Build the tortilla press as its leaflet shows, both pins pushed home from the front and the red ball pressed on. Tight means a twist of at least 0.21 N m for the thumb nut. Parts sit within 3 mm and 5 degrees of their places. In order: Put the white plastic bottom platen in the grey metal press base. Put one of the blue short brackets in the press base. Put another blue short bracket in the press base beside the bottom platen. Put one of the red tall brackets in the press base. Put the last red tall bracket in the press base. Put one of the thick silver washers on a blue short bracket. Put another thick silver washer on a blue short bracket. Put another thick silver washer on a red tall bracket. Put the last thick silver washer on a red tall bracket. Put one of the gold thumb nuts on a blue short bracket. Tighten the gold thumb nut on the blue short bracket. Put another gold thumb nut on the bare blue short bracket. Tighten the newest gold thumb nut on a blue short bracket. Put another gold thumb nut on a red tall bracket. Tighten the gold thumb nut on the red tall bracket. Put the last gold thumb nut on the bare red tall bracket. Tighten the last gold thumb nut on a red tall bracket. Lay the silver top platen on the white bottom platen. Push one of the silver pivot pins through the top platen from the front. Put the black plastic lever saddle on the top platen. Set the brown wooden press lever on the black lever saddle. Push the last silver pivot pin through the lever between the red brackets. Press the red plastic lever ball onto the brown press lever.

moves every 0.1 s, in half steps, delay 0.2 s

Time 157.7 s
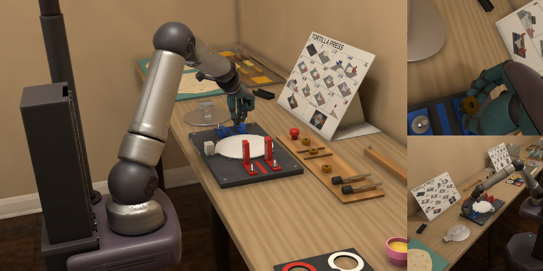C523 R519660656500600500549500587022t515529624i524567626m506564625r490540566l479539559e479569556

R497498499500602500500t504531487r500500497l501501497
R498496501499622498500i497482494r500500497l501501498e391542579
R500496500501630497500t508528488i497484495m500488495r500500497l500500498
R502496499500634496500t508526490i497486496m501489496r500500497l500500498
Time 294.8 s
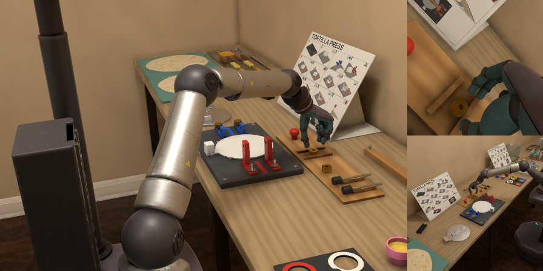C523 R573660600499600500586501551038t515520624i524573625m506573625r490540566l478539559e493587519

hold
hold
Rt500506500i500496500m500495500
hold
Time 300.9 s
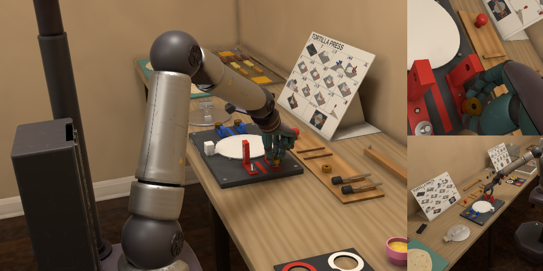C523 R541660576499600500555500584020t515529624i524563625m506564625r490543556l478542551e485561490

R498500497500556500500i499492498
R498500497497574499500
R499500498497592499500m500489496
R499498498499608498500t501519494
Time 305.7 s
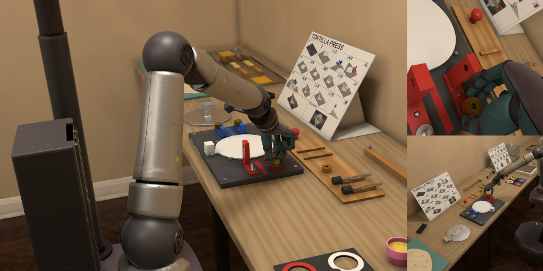C523 R541660576500600499559501581024t515527624i524566625m506565626r490540566l479539559e483562492

R499500498501552502500t502521493i499491497m500490495r500500497
R497500499500572500500t503524491i499490496m500489495l501500497
R497500499499590498500t504525491i498489497m499488495r500500497l501500497
R497498499499606498500t504527489i498488496m499487494r500500497
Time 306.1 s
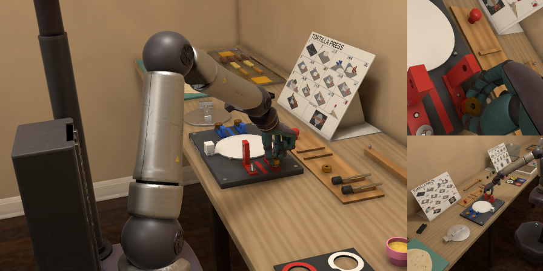C523 R541660576499600500565501576019t514529624i524564625m506563625r490540565l479539558e480562493

R499496498499618498500t505528489i498487496m499486494l500500498
R500496500499624498500t504526490i498488496m500487495r499500497l500500498
R500496500499626498500t504524491m500488495l500500498
R500496500499626498500t504523492i499490497m500489496r500500497l500501498
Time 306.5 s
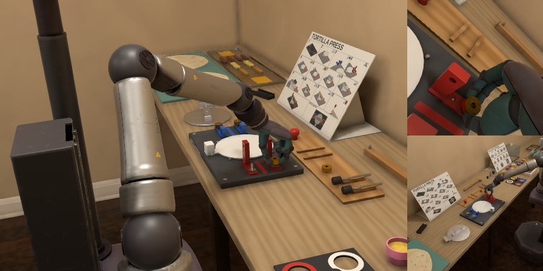C523 R541660576498600500596502528018t514530623i524564625m506563624r491540561l479539555e459572508

R499496498499598498500t504521493i499491497m499490496r500501497l500501498
R499498498499556498500t504519493
Rt504518494i499492498m499491496l500501499
Rr500501499
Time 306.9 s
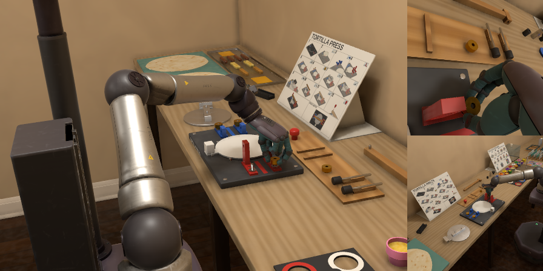C523 R541660576499600500591501458019t514530624i524564625m506563625r490540558l479540552e454589522

R499496498500502500500t503518494l500501499
Rr500502499e497510506
Ri498491497
hold
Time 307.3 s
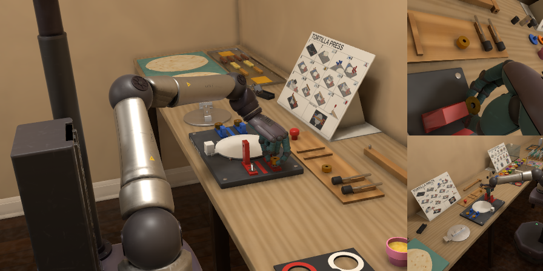C523 R541660576500600500587500450019t515530624i524565625m506563625r490541556l478541551e455591524

hold
R499498498500506500500t502516495i499492497m500492497
R499496498500504500500t501507498i500496499m500497499
R501496497500470500500t500499500i500501500m500501500
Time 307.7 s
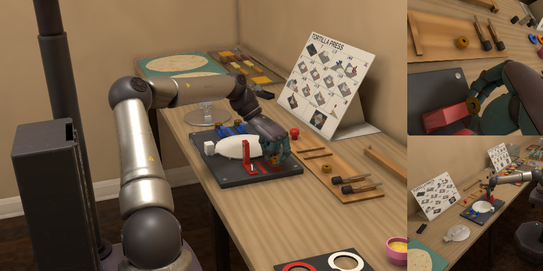C523 R541660576500600500587500450019t515530624i523565625m506563625r490543556l478542551e455592525

R501496497500426500500t500498500i500503500m500503500
R499498498501394502500t500496500i500505500m500504500
R498498497500382500500
R498500497502378499500t500498500i500501500m500502500
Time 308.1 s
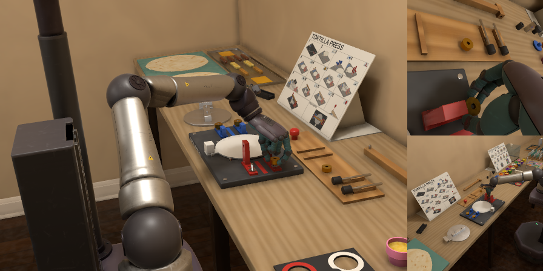C523 R541660576499600500593500463023t515527624i523566625m505565625r490543556l478542551e453589522

R498500497502380499500t500499500m500502500r500499504l500499503
R498500497503390501500
R499498498503404501500i500501500m501502500r500497504l501498506
R499496498503416501500t500504500i500497500m501496500r500498507l501498507
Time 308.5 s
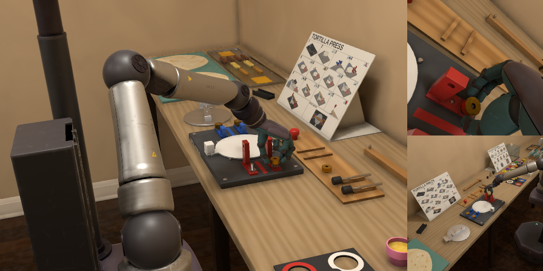C523 R541660576499600499595501533029t515525624i523569625m506568625r490542557l478541551e460572507

R499494498502438499500
R499494498502460499500m500495500
R499496498502484499500t500498500i500497500m500496500
R499498498503504501500i500497501m499500500
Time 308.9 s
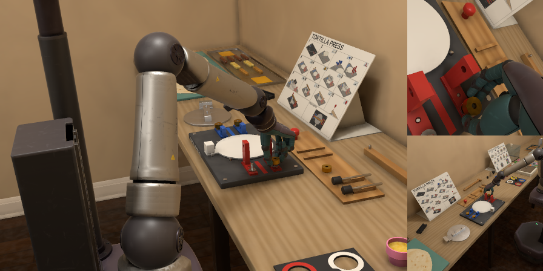C523 R541660576500600499563501577024t515527624i523566625m507566625r490540565l479539559e481562493

R499500498501534502500
R498502497498560501500t501508498i500499499m500496498l500500499
R499500498498580501500t502518496i499494498m500491497r500500498l500500497
R499498498499598498500t503526492i498490496m500487495r500500497l501500497
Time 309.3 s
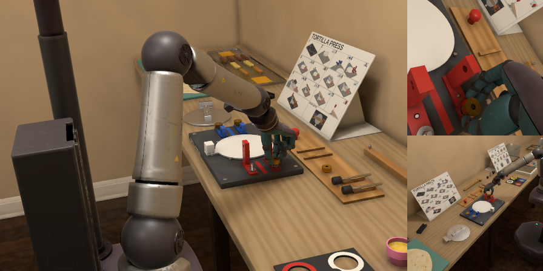C523 R541660576499600500565500576024t515525624i524564626m506565625r490540566l479539560e480562493

R501496497501612497500t503527490i498488495m499484493
R499494498498620497500t503529488i498487495m499483492r500500497l501501497
R501494497499624498500t502529488r500500497
R501494497499624498500t502529488i498486495m500482492
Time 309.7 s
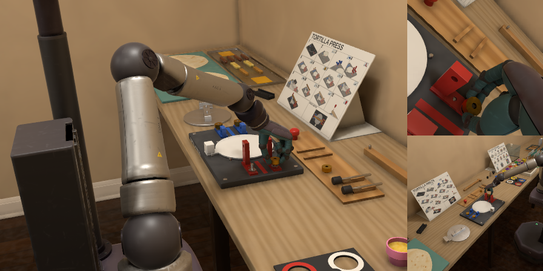C523 R541661576498600500595502533018t516530623i523563625m506564625r490540563l479539557e460571507

R500496496499616498500t501521493i499490497m500488495l500500499e510602582
R498496497499584498500t500506498i500497499m500496499r500500501l500500501
R498496497500538500500t500499500i500502500m499501500
R500496496501474502500t500497500i499504500m499503500
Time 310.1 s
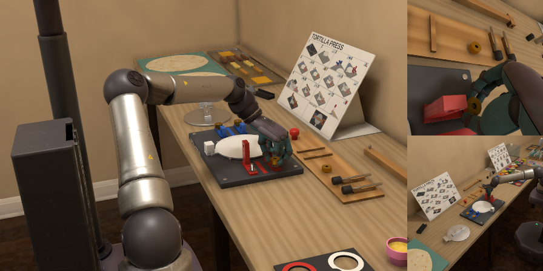C523 R541661576499600500592501462018t516530624i523563624m506564625r491540560l479540554e454589522

R500496496501422502500t501497500m500503499
R498496497500388500500i500502500
R498498497500378500500
R498500497502374499500m500501500
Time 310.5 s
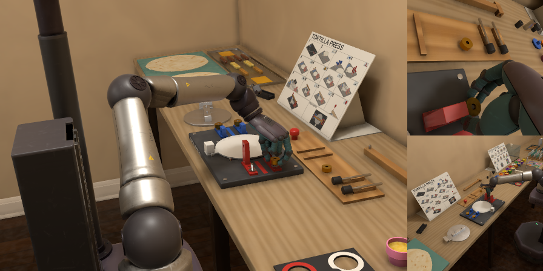C523 R541660576499600500595501469026t517526624i523567625m505567625r491540562l479540555e453585519

R499502498503376501500t499499500m500501500r500500502l500500501
R497500499502388499500i500502500m500502500l500500502
R497498499502400499500i500502501
R497496499503414498500t499503501i500498501m501496501r499501503l500499503
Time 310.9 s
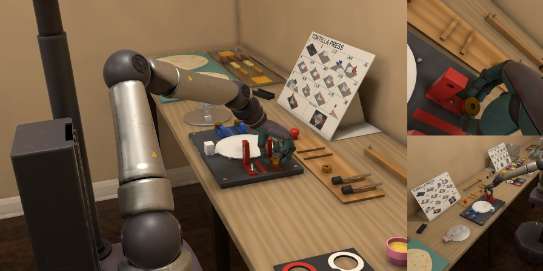C523 R541661576498600499595502532027t517526624i523567625m506568625r491540562l479540556e460571507

R499494498504436500500m501496501
R499492498504460500500i500495500m500496500
R497494499502484499500t500502500i500498500
R497496499500508500500t501515496i499493498m499493497r500500498l500501499
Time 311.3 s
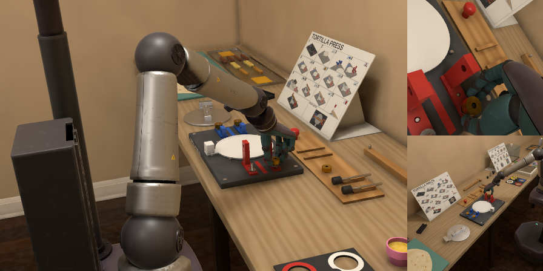C523 R541661576499600499566501576025t515527624i523567626m507567626r490540565l479539559e479562494

R496500498500536500500t502520493i499491497m500491496r500500497l501500497
R497500499500562500500t501515496i499493498m500493498l501501497
R499498498500582500500t502516495i499493498m500492497r500500497
R499498498500600500500t502518494i499492497m500491497r500500497l501500498
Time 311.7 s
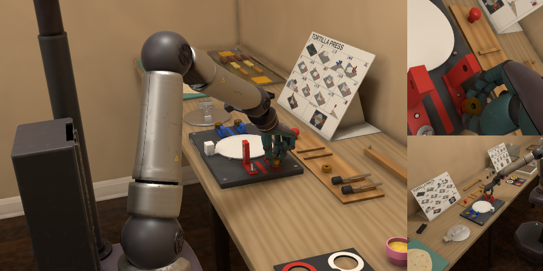C523 R541660576499600499565501576020t515529624i523564625m506564625r490540564l479539558e479562494

R499498498499614498500t503521493i499491497m500490496l500500498e377592600
R499496498498622497500t503522492i498490497m499489496r500500497l500500498
R499496498498624497500t503525491i498489497m499488495l500500498
R499496498499626498500t503524491r500501497l500501498
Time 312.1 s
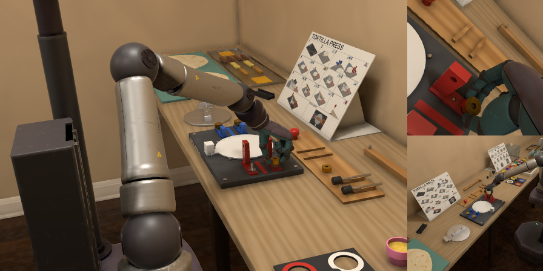C523 R541661576498600500595502531019t515530624i524564625m506564625r490540561l479540555e460571507

R499496498499614498500t503523491l500501498
R499498498500576500500t503522492i498490496m500489495r500501498l500501498
R499498498500538500500t503520493i498490497m500490496r500501498
hold
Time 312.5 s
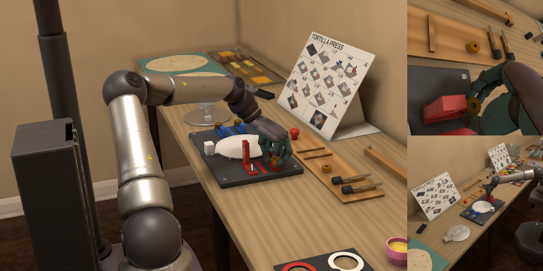C523 R541660576500600500592500460019t515530624i524564625m506564625r490541558l478541553e453589523

R501496497498502501500
Rt503519494i498490497r500502499l500501500
Rt503518494i498491497m500490496
R498496497500502500500t502512496i499494498m500494497r500501500
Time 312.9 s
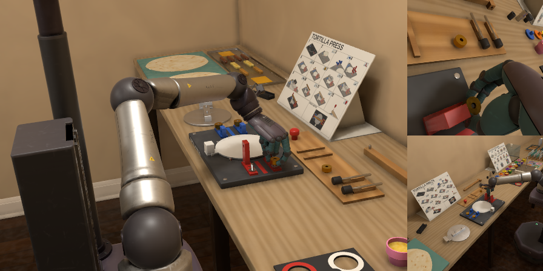C523 R541660576500600500584500446019t515530624i524564625m506564625r490542556l478541551e456593526

R498496497500506500500t500503499i500499499m500499499r500499500l500499500
R499496498500498500500t500499500i500502500m500502500
R501496497502460499500t500497500i500503500m500503500r500499500
R501496497503416501500t500496500i500504500m500504500
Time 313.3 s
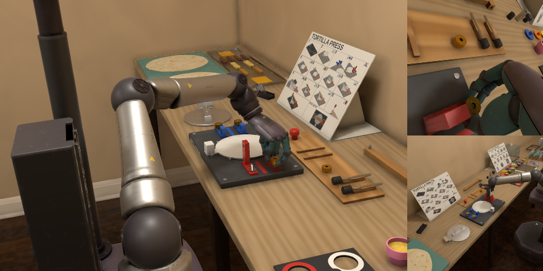C523 R541660576500600500583500445020t515530624i524565625m506565625r490543556l478542551e456593526

R497498495501386502500
R497500495500376500500m500501500
R496502498502374499500
R497502499502378499500t500499500r500499502l500500503
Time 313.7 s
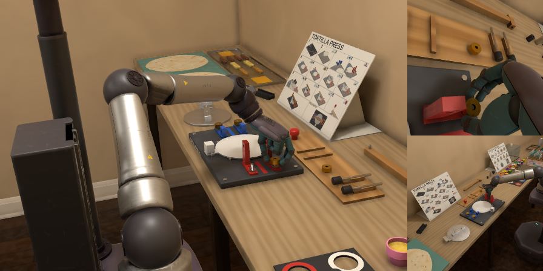C523 R541660576499600500598501479029t515525624i524569625m506569625r490542556l478541551e453584519

R499498498502390499500r500499506l501499503
R499496498502402499500m500501500r500499505l501499506
R499494498502416499500t500504500i500496500m501496500r500499508l501499506
R497494499504438500500
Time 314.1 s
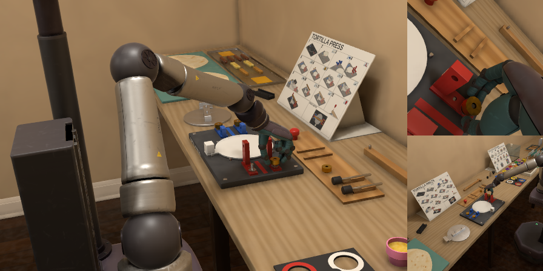C523 R541661576499600499588502548030t515524624i524569625m506569625r490541558l478540553e465568503

R497494499504462500500
R497496499503486501500t500503500i500496500m500496500
R497498499500508500500t501509498i499496499m499497499r500500499
R498500497500536500500t502523492i498490497m499490496r500500497l500500498
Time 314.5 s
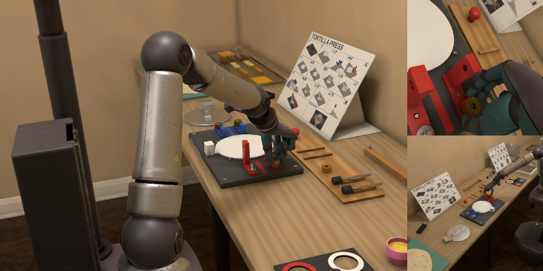C523 R541660576500600500561500579024t515527624i524566625m507566625r490540566l479539559e482562492

R498500497500560500500t504536484i497484494m499484492
R499498498500582500500t505534485r500500497l501500497e381546577
R499498498500600500500i498483494m499483493r500500497
R499496498499614498500t504531486m500484493l501501498
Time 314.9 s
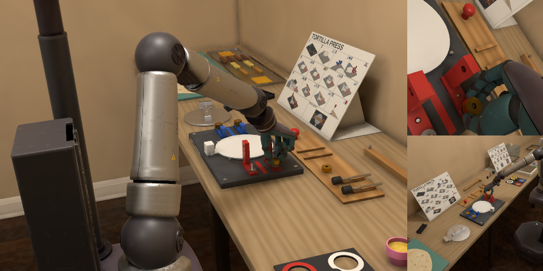C523 R541661576499600500576501565018t514531623i523564625m506564624r491540564l478539557e470565499

R501496497499622498500t504529488i498485495m500485494r500500497l500500498
R500496500499624498500t503527490i497486496m500487495l500500498
R500496500499624498500t503524491i497488496m499488495r500500497l500500498
R499496498497614499500t502516495i498492498m500492497r500500499
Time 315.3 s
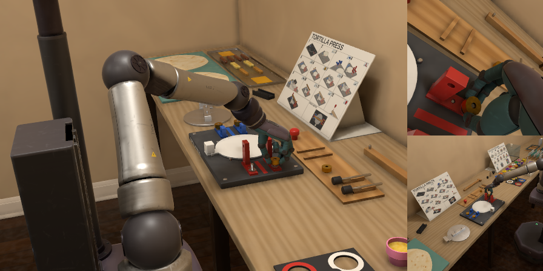C523 R541661576499600500599501513018t515531623i525563625m506564624r491540561l479540555e455576511

R501498497497582499500t501504499i500498499m501498499r500500501l500500501
R500498496498532501500t501499500i501501500m501501500
R500498496501468502500t501497500i501503500m500503500
R500498496501418502500t501496500i500505500m500504500
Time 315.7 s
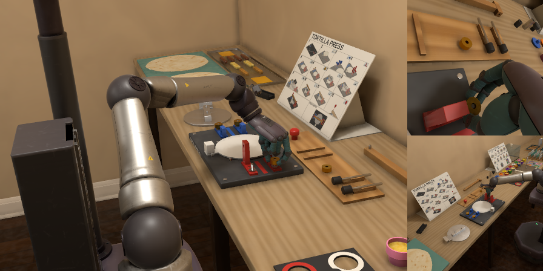C523 R541660576500600500586500449019t514530624i524564625m506564625r491540559l479540553e455592525

R498498497500388500500e483414429
R498498497500376500500i500501500m500501500
R499500498500374500500
R499500498502378499500t500499500i499500500m500501500r500500502l500500502
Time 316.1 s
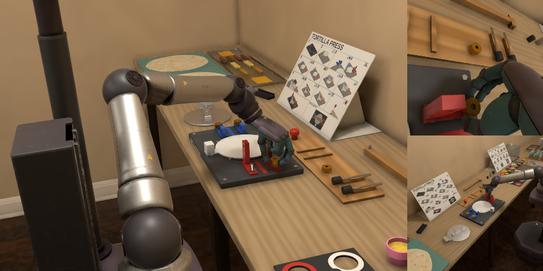C523 R541660576499600500598501480028t515526624i525568625m506568625r491540560l479540555e453585519

R499500498502390499500i499501500m500501500
R499498498502402499500
R499496498502418499500t500504500i500496500m500495500r499501504l500499504
R499494498503440501500m500495500
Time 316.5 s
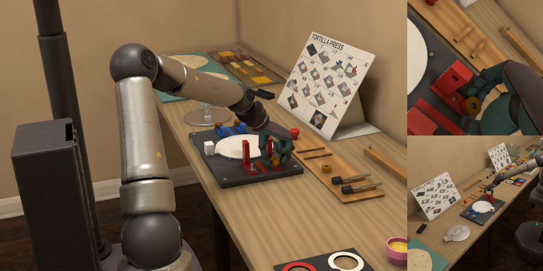C523 R541661576499600499587501549029t515525624i524569625m506569625r491540562l478540556e465568503

R499494498503462501500i500496500m500495500
R499494498503486501500t500503500i500497500m500497500
R499496498502510499500t501509498i499495499m500496498l501500499
R496498498500540500500t502521494i498490497m500491496r500500497l501500497
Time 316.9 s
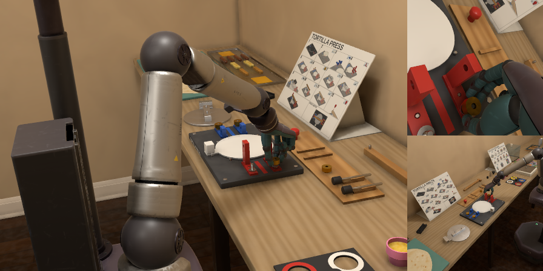C523 R541661576499600499560501580023t515527624i524565625m506565625r490540566l478539560e482562492

R496500498500564500500t503525491i498488496m500489495
R499498498500584500500i498488496r500500497l501500497
R499498498499600498500t505525491i498487496m499488495r500500497l501501497
R500496500499614498500t505526490i498487495e378596602
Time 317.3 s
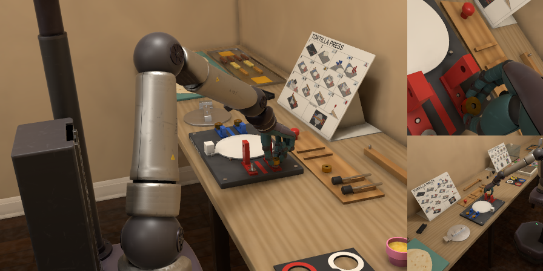C523 R541661576499600500573501568019t513530624i524564625m506563625r490540563l479539558e474564497

R500496500499622498500t505524491m499489495r500500497l500500498
R499496498499626498500t504522492i498489496m500490496r500501497l500500498
R499496498499626498500t504520493i498490497m500491497l500500498
R499496498499612498500t504519493m500492496r500501497l500501498
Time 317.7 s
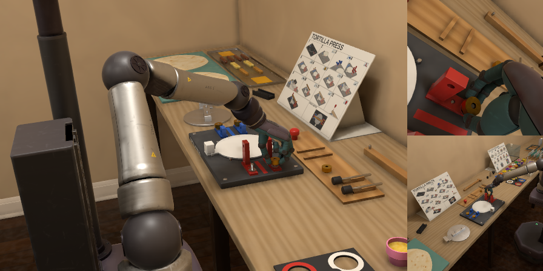C523 R541661576498600500599502512018t514530624i524564625m506563624r490540560l479540555e455577512

R499498498499574498500t504518494i498491497m499492496r500501498
Rt504517494l500501499
Rm500492497r500501499l500501499
Rt504518494i498489497
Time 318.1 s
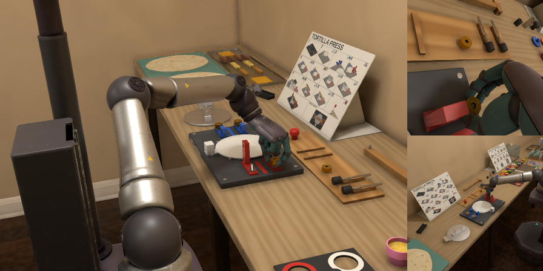C523 R541661576500600500586500449019t514530624i524564625m506564625r490541557l478540552e454593525

Rt504522493i498487496m500489496r499501499l500501499
R499496498500502500500t502514496i499492498m500493498r500501500
R499496498500506500500t500502500i500499500m500499500r500500501l500500501
R499496498500494500500t500498500i500502500m500502500r500499501l500499501
R501498497500454500500t500496500i500504500m500504500r500499500
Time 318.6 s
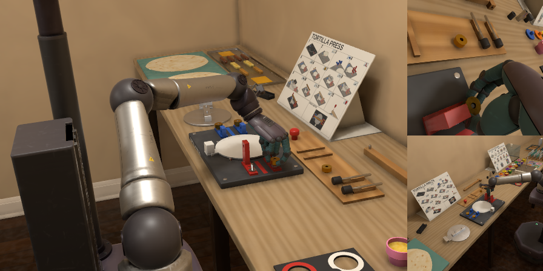C523 R541661576500600500584500446019t514530624i524564625m506563625r490543556l478542551e455594526

R499498498500412500500
R498498497500386500500
R498498497500376500500t500499500m500501500r500500501l501500501
R500500496502374499500t501499500i500501500m500502500r500499504l501499504
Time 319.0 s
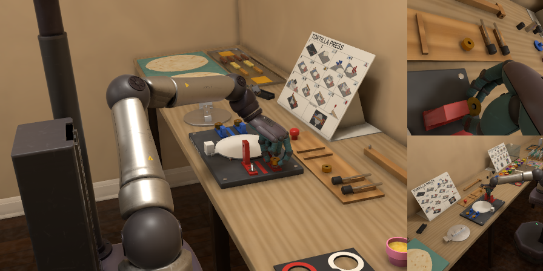C523 R541661576499600500593501464026t514526624i524568625m506567625r490542557l478541552e453589522

R498500497503378501500t501498500l501499503
R498498497503392501500r500499507
R499496498502404499500l501498503
R499494498503420498500t500504501i500495500m500495500r500500505l500499505
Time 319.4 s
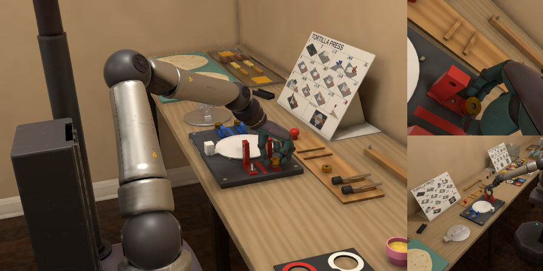C523 R541661576499600499593502535029t514525624i524569625m506569625r490541560l478540555e460571507

R499494498503442498500t500504501l500500504
R499494498502464499500i500495500m500495500
R499496498500486500500t500502500i499499500m500499500
R499498498501510502500t501513496i499495498m500495498r500500498l500500499
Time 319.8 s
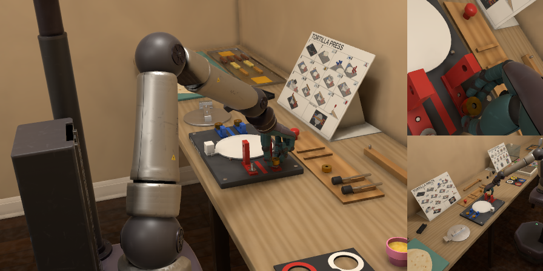C523 R541661576500600500565501576024t515526625i524566625m506566625r490540566l478539559e479562494

R499500498501540502500t502521493i498491497m500492496r500500497l501500497
R499500498500564500500
R499498498499584498500t503521493i499490497m499491496r500500497l501501497e375550580
R499498498499602498500t504524491i498488496m499490496r500500497
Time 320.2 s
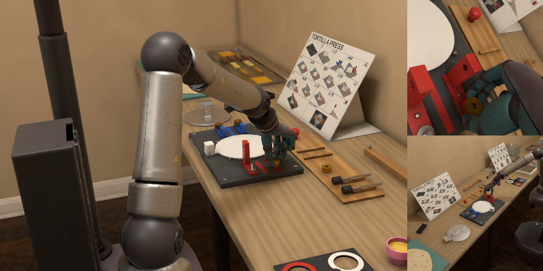C523 R541661576499600500566501575020t514529624i524564625m506564625r490540565l479539558e479563494

R499496498499616498500t504527489i498486495m499488495r500500497l500500498
R500496500499622498500t504526490r500500497l500500498
R500496500499626498500l500500498
R499496498499626498500t504524491i498487496m500490496r500501497l500501498
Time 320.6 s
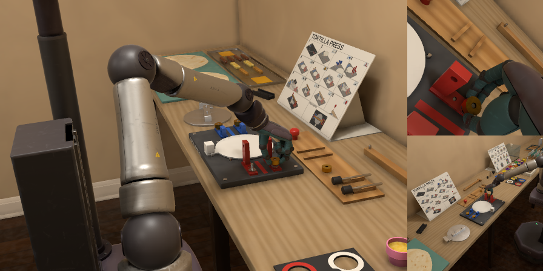C523 R541661576498600500596502529018t514530624i523564625m506563624r490540561l479540555e459573508

R499496498499612498500t502515496i499492498m500494498r500500499l500500499
R499496498499578498500t501503500i500499500m500499500r500500501l500500501
R501496497499526498500t500498500i500502500m500501500
R501496497500464500500t501497500i500504500m500503500e483478482
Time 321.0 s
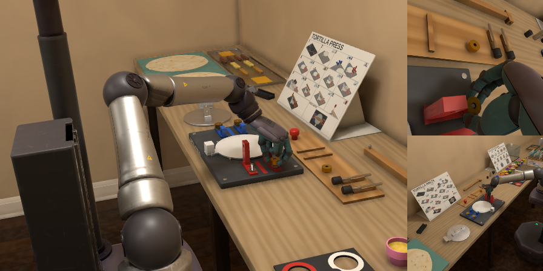C523 R541661576499600501591501459019t514530624i524564625m505564625r490541558l479540553e453590523

R500498496500414500500t501497499m500503499
R498498497500386500500i500502500
R498500497500376500500t500498500m500501500r500500501l500500501
R498500497500374500500i500501500m500502501r500500502l501499503
